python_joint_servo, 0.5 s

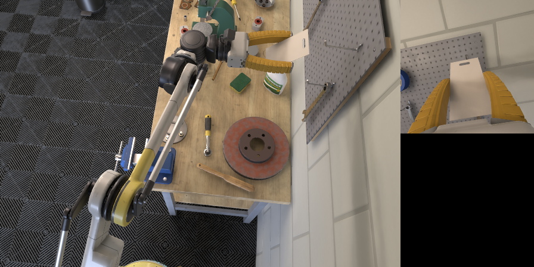R joints -16 49 92 86 -73 91, 870 -14 1611, 54 -84 6, -84 -54 0, 78. Torso joints 365. Camera 274 -159 2350, 32 23 -92, 61 -79 1
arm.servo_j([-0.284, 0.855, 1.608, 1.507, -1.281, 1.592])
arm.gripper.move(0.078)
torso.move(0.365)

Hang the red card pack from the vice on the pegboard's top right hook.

arm.servo_j([-0.253, 0.885, 1.490, 1.530, -1.264, 1.586])
arm.gripper.move(0.075)
